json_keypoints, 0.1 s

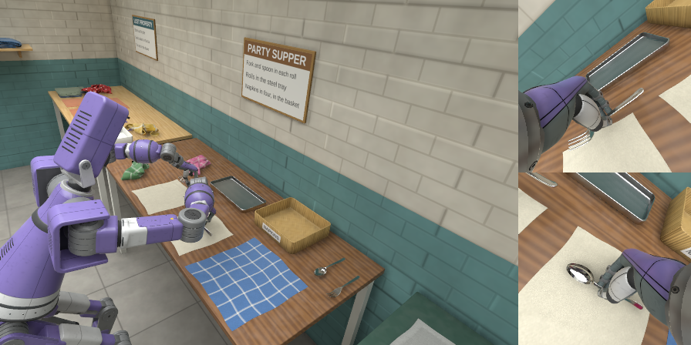R 560 20 23, -42 6 -91, 91 0 -42, 0, tips 15 39 124, 23 51 125, 7 54 124, -10 43 56. L 641 267 88, 0 0 -100, -100 0 0, 3, tips 15 -36 124, 24 -56 125, 7 -53 125, -10 -43 56. Base. Camera -7 -1060 937, 57 68 -46, 79 -61 7
{"right": {"points": [609.9, 11.8, 131.6, 550.5, 19.6, 27.2, 568.7, 19.6, 18.8], "thumb": [14.8, 38.6, 123.7], "index": [23.2, 51.4, 125.1], "middle": [6.6, 53.6, 124.5], "ring": [-10.0, 43.1, 56.1]}, "left": {"points": [641.7, 267.3, 208.0, 629.8, 267.3, 88.0, 652.8, 267.2, 87.9], "thumb": [15.2, -36.4, 124.3], "index": [23.5, -55.5, 124.6], "middle": [7.1, -53.1, 124.9], "ring": [-10.2, -42.7, 55.9]}, "base": [0.0, 0.0, 0.000]}

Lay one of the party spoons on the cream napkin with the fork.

{"right": {"points": [608.1, 11.8, 133.4, 550.5, 19.6, 27.9, 568.8, 19.7, 19.8], "thumb": [14.8, 37.7, 123.7], "index": [23.3, 52.1, 125.1], "middle": [6.6, 54.5, 124.5], "ring": [-10.0, 43.2, 56.1]}, "left": {"points": [641.6, 267.3, 208.2, 631.2, 267.3, 88.2, 651.2, 267.3, 88.1], "thumb": [16.1, -49.9, 119.3], "index": [22.3, -49.9, 122.5], "middle": [6.0, -46.3, 121.7]}, "base": [-0.3, 0.1, 0.000]}
